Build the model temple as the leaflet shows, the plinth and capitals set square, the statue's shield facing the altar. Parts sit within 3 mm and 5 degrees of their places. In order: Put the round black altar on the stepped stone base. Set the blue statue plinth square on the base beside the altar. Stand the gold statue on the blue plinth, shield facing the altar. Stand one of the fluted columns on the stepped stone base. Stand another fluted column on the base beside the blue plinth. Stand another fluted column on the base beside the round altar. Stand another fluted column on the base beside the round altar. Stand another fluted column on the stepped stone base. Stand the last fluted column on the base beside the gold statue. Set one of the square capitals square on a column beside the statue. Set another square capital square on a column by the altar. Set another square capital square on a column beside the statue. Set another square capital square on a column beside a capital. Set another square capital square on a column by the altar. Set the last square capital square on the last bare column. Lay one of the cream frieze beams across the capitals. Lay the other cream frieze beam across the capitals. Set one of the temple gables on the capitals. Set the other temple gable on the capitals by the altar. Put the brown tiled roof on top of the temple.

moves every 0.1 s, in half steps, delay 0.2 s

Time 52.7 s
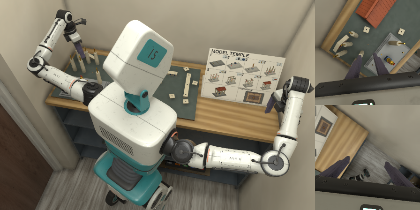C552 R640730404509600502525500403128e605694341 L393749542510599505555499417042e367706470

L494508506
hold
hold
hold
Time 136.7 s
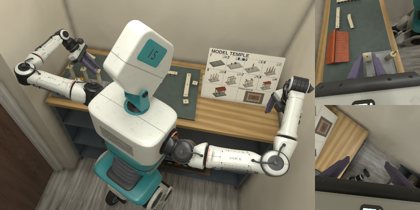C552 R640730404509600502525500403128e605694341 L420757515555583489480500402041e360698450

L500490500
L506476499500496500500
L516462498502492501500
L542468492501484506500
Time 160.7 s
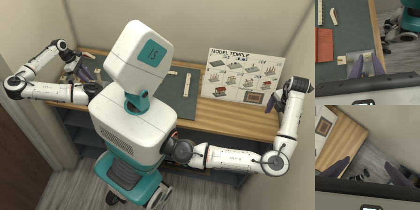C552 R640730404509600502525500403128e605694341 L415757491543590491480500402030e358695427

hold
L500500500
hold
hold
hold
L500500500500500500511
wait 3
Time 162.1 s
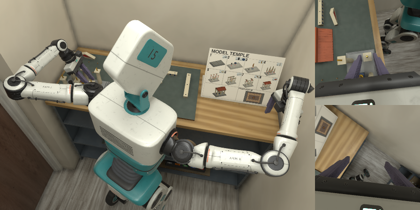C552 R640730404509600502525500403128e605694341 L415757491543590491480500402041e358695427

L547460524
L572474536
L591490547
L603498555500500500503
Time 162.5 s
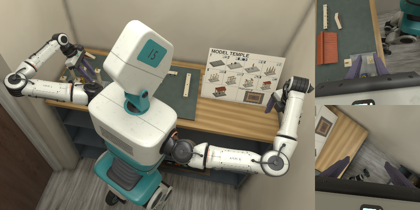C552 R640730404509600502525500403128e605694341 L420748494543590492480500402041e358694433

L606500557
L608500558
L609500556
L609500556
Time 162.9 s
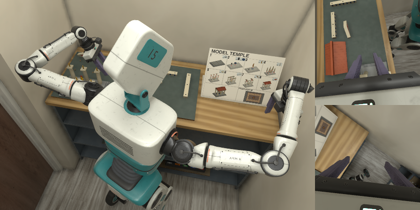C552 R640730404509600502525500403128e605694341 L442747505542590491480499402041e362697457

L609502556
L609508556
L609524556e600552581
L606542557
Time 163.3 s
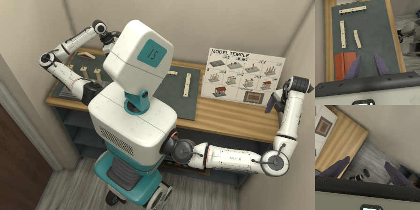C552 R640730404509600502525500403128e605694341 L465747517543590491480499402044e378713485

L606562557
L606580557
L606588557
L602586556
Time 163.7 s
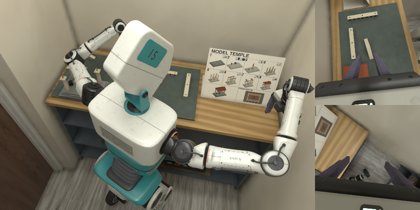C552 R640730404509600502525500403128e605694341 L489756529543590490480499402044e401723500

L589574550
L570556539
L543534526
L519516515
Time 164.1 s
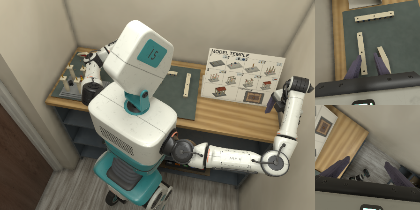C552 R640730404509600502525500403128e605694341 L511774540543590490480498402044e423731505

L504506508
L499502504
hold
hold
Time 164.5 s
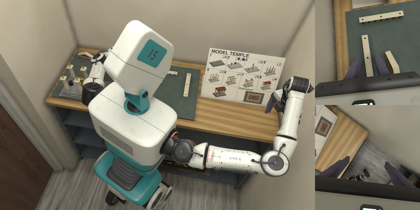C552 R640730404509600502525500403128e605694341 L518778544543590491480499402044e430732506

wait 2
L500506500
L500514500
L500530500
L500538500
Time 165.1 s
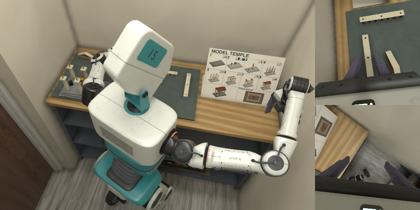C552 R640730404509600502525500403128e605695341 L517779544543590491480500402044e429733506

L500532500
L500520500500500500470
L500508500
L500502500
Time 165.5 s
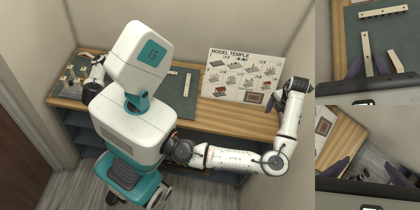C552 R640730404509600502525500403128e605695341 L517786544543590491480500402044e429735505

hold
hold
hold
hold
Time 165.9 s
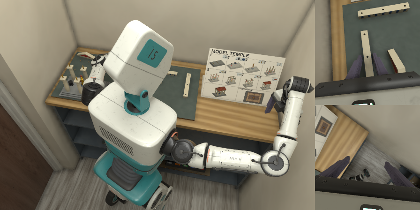C552 R640730404509600502525500403128e605694341 L517787544543590491480500402028e429736505

L500496500
L500488500
L494466498e489480505
L483444496
L457424493
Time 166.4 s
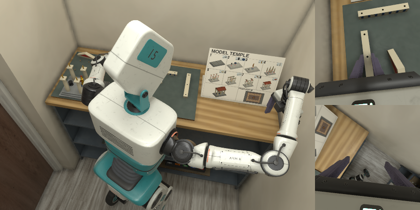C552 R640730404509600502525500403128e605695341 L517786544543590491480500402026e429735505

L432410486
L410404480
L395404478
L387404475
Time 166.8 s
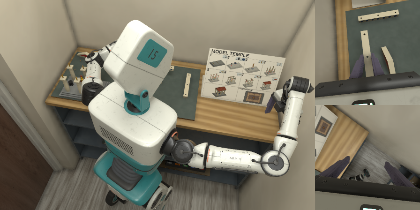C552 R640730404509600502525500403128e605694341 L509770542543590492481501402026e421729505

L385408474
L385420474
L384436475
L384460475
